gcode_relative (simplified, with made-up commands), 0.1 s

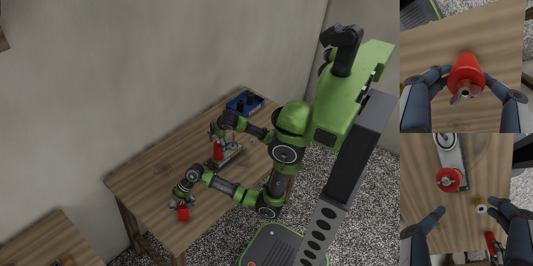R 495 20 1032, 0 0 -100, -97 25 0, 77, tips 0 -48 146, 12 47 146, -12 47 147. L 467 358 907, 0 0 -100, 50 87 0, 49, tips 0 34 145, 12 -33 146, -12 -32 146. Base. Camera -148 1029 2304, 42 -57 -70, -81 -58 -2

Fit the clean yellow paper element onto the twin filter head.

T1 G91 G1 X-4.8 Y15.9 Z-17.3 A0.0 B0.0 C2.0 S77.8
T2 G91 G1 X0.0 Y0.0 Z0.0 A0.0 B0.0 C0.0 S34.3
